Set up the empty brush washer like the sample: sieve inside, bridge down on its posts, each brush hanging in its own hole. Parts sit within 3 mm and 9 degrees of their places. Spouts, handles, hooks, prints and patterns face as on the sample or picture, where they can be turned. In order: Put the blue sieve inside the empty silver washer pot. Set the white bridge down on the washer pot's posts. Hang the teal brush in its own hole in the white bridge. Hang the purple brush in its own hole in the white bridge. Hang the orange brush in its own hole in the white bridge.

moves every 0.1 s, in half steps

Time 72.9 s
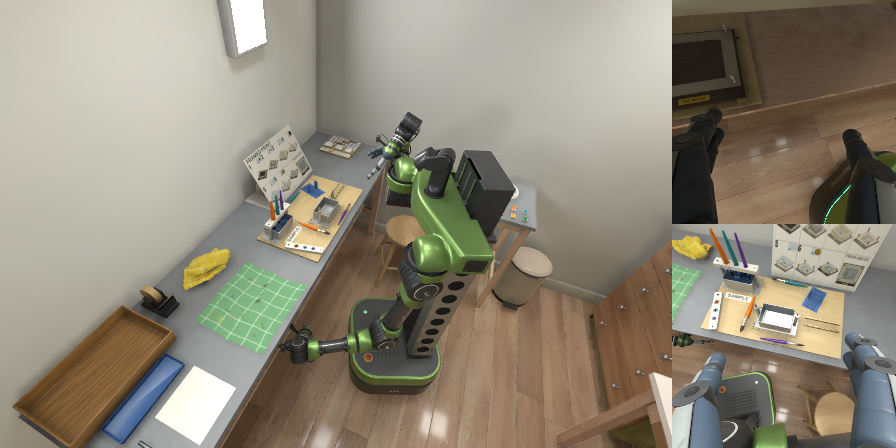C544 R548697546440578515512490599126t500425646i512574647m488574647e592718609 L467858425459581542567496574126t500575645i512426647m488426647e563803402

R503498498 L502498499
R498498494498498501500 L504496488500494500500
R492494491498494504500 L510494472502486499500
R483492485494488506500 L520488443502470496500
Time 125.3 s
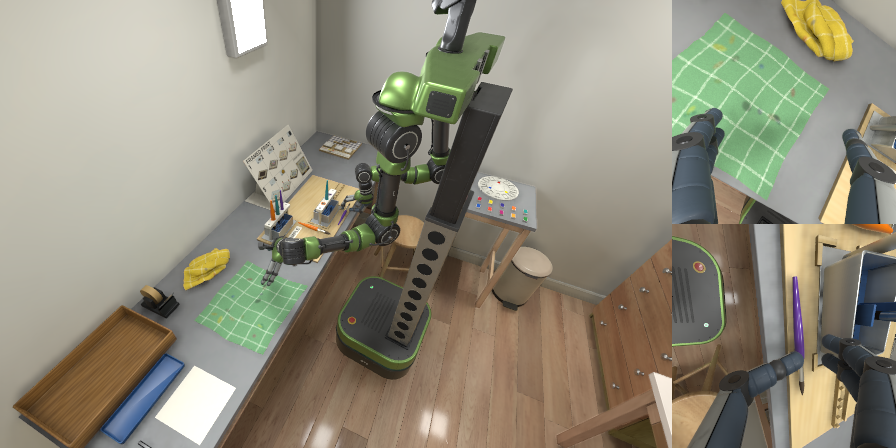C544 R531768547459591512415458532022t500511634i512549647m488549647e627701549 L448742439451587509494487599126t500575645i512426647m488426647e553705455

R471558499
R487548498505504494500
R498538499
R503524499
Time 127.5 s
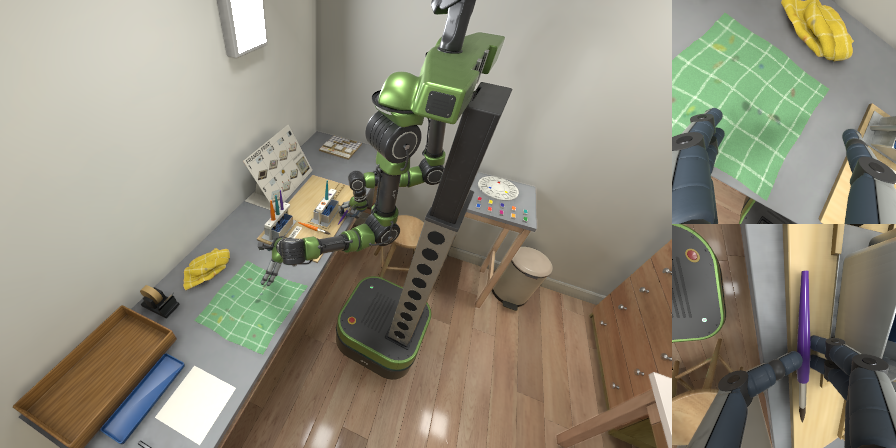C544 R529775547463592516414460532007t500509635i512534647m488533647e619703549 L448742439451587509494487599126t500575645i512426647m488426647e553705455

R492408503487508513500
R483388507475516528500
R473378509461524541500
R468378511453530553500
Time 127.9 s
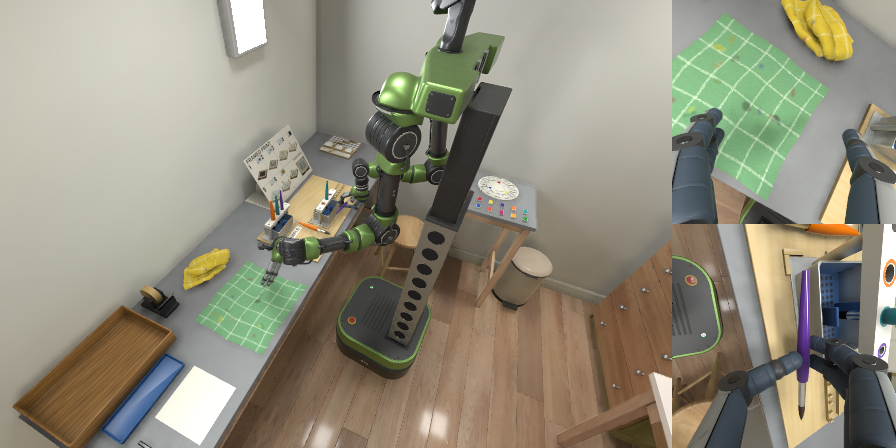C544 R526759547453588508422455543007t500509635i512534647m488532647e625702547 L448742439451587509494487599126t500575645i512426647m488426647e553705455

R462384512449532557500
R462392512445534560500
R461398512444536562500
R461406512443536563500
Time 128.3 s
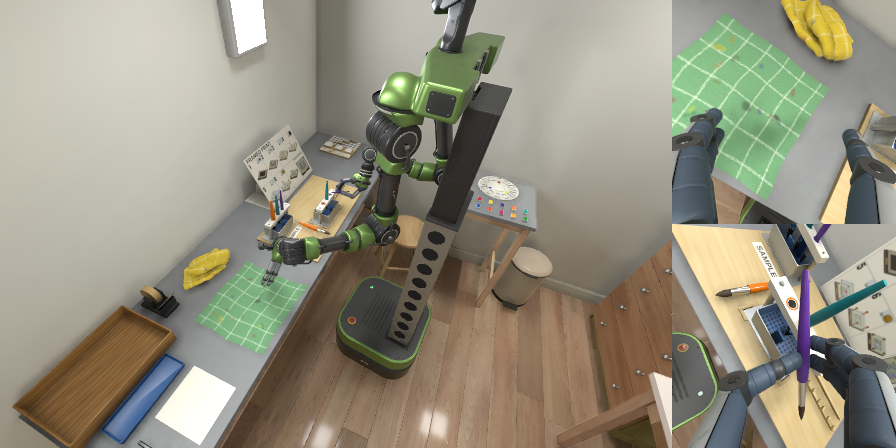C544 R519741548429570496448451570007t500509635i512534647m488532647e632699539 L448742439451587509494487599126t500575645i512426647m488426647e553705455

R461410512443536563500
R460414513444536562500
R461418514444536562500
R461426516443534563500
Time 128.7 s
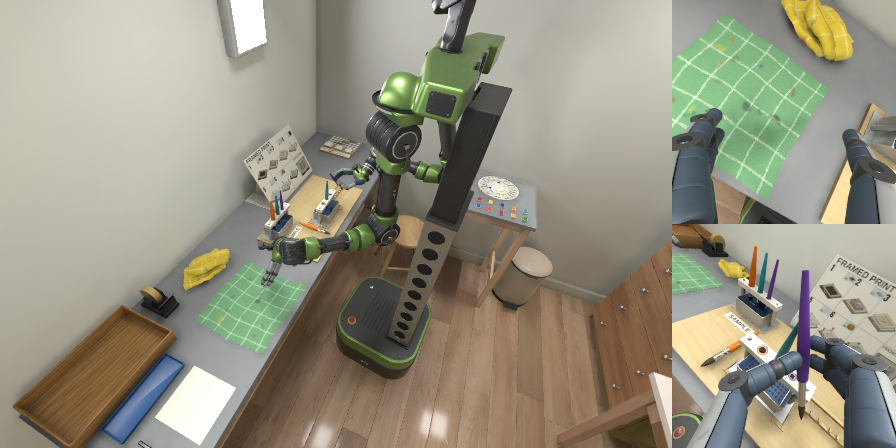C544 R512726550409540495479464591007t500509635i512534647m488532647e636696530 L448742439451587509494487599126t500575645i512426647m488426647e553705455

R462440517442532562500
R468468520444528557500
R474498520450522551500
R482520518464514536500
